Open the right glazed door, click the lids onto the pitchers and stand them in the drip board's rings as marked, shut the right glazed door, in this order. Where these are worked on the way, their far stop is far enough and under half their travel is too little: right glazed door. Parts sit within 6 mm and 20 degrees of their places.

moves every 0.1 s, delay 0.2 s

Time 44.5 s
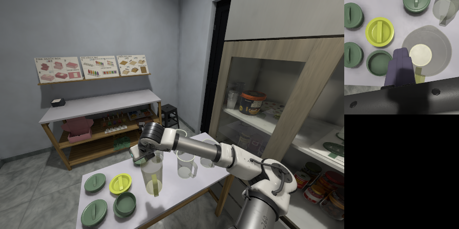C529 R466613350466584541577500563000e571586304 E514529

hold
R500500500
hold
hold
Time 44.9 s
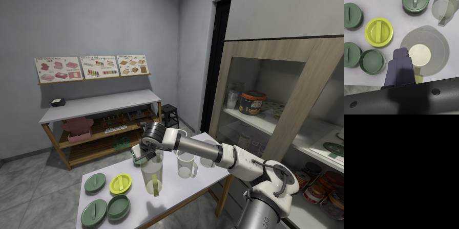C529 R466613350466584541577500564000e571586304 E514529

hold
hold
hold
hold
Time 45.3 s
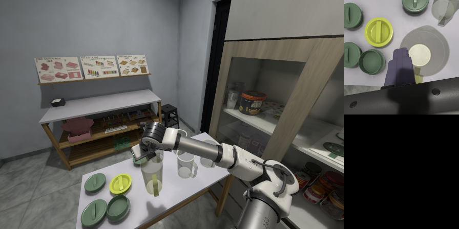C529 R466613350466584541577500564000e571586304 E514529

R499501499
R490507495
R479515490500500500515
R468521487
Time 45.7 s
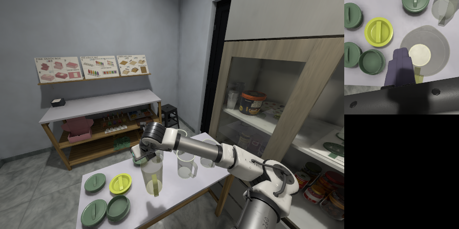C529 R464614349466584541577500564000e570586305 E514529

R462523484500501500525
R459524482501501501500
R459524482501501501515
R459525482
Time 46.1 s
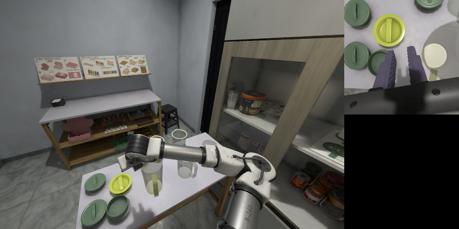C529 R450624343466584542578500563025e559588315 E514529

R460526482500502500504
R461525481500504500500
R461524480501505500500
R461524480501506501500
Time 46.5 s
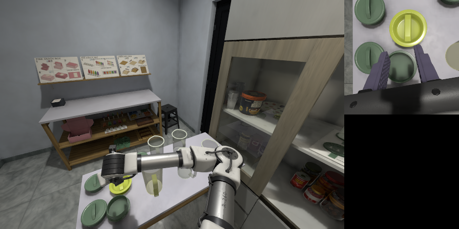C529 R433634335467584543580500560038e541591325 E514529

R461524479500506501500
R463523479500507500500
R466522480500507500500
R473520483500506500500
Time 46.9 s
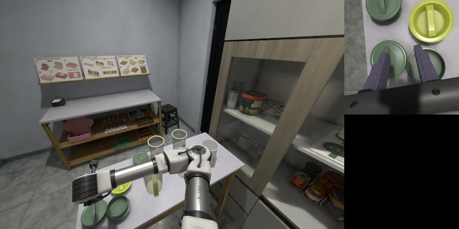C529 R417644326471583547585500553038e518596331 E514529

R481516488500504500500
R490509494
hold
hold
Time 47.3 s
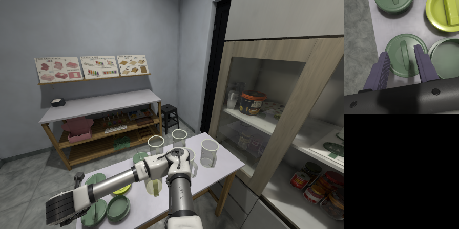C529 R408651321474583549588500547038e505600332 E514529

hold
R499515504500501500500
R498530508
R498539508
R499539506501500501500
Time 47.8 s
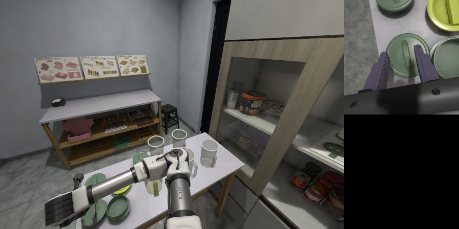C529 R408655322475583549589500546038e505603332 E514529

R500534504
R500526502
R500514500
R500505499
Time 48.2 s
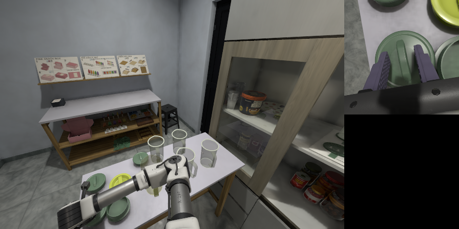C529 R408670324474583550589500546038e505610330 E514529

hold
R500500500500500500462
hold
hold
hold
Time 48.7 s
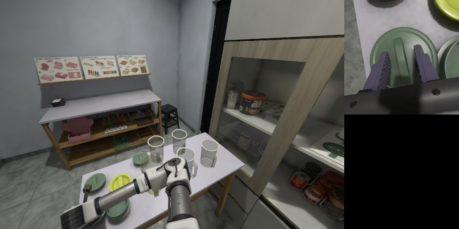C529 R408673324474583550589500546038e505611330 E514529

hold
hold
hold
hold
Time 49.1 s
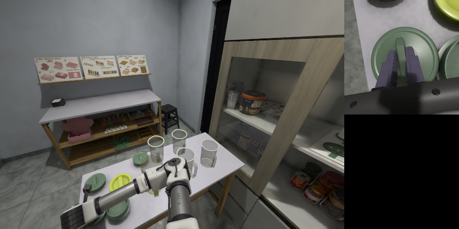C529 R408673324474583550589500546014e505611330 E514529

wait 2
R500484500
R501468500500499500500
R505456502500498500500
R511452506500497500500
R519452510499495500500
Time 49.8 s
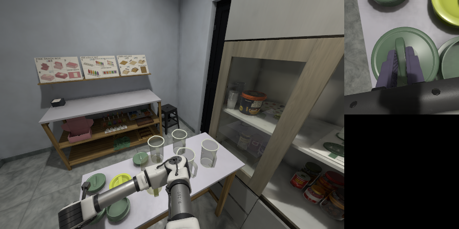C529 R408664324473583549588500547014e507606331 E514529

R526454512499494499500
R530457514500493500500
R532460516500494500500
R534462517500495500500
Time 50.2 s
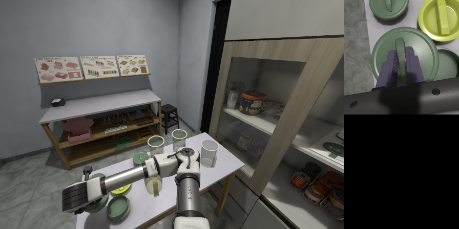C529 R416644329470583547584500554014e522595331 E514529

R536464518500496500500
R538467519500497500500
R540469520500498499500
R542472521
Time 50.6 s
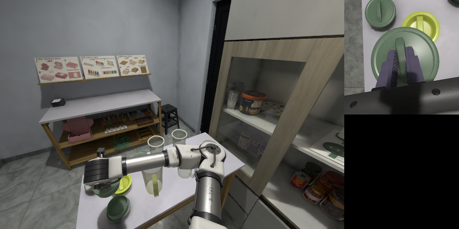C529 R431628336467583545580500560014e542588325 E514529

R544476522
R546480523
R547483524
R548487524500501500500
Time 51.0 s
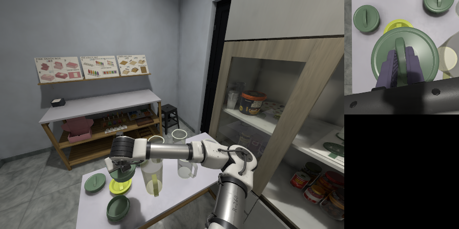C529 R449617345467583544580500561014e560585315 E514529

R548491525500502500500
R549495525500502500500
R549499525500502500500
R549503525500503500500
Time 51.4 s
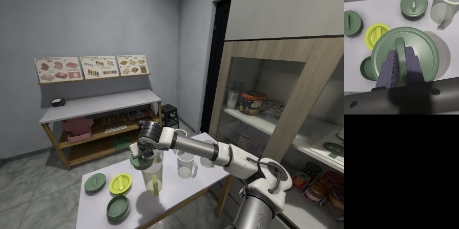C529 R472612357467583545581500559014e573588302 E514529

R549507525
R548512524500502499500
R547516524
R545520523
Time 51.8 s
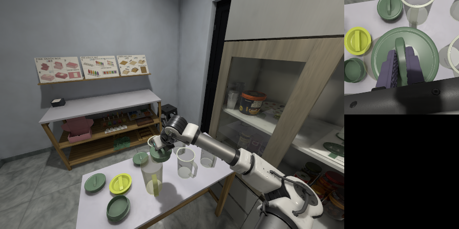C529 R490614366468583545582500557014e581593291 E514529

R541523521500501500500
R533521516
R524517512
R513510507
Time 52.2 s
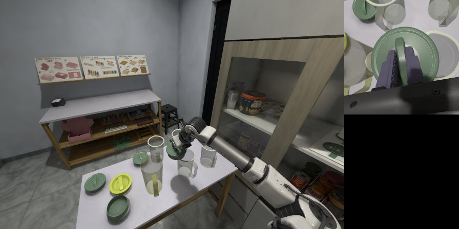C529 R507622375469584545583500556014e584599284 E514529

hold
hold
hold
hold
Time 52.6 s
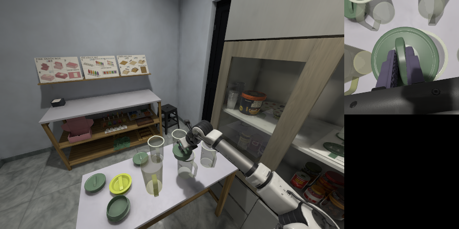C529 R512626378469583546583500556014e585601283 E514529

hold
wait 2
R507500505
R514502510
R515505511
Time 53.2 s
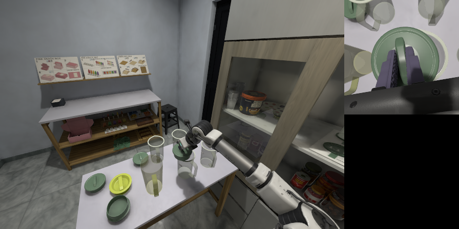C529 R513626379469583546583500556014e585601283 E514529

R512508509
R506509505
R502509501
R500509500
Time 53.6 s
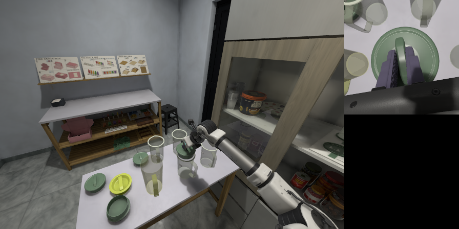C529 R518629382469583546583500556014e585602283 E514529

R500508500
R500505500
hold
hold
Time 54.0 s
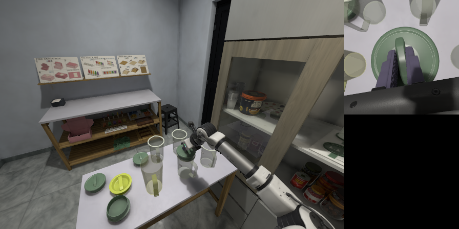C529 R518632382469583546583500556014e584604282 E514529

R500506500
R500512500
R501515500
R501514500
R501514500
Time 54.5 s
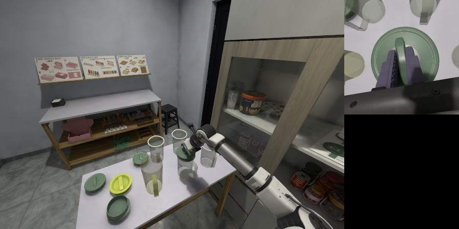C529 R518635382469583546583500556014e584606282 E514529

R501515500
R500516500
hold
R500511500
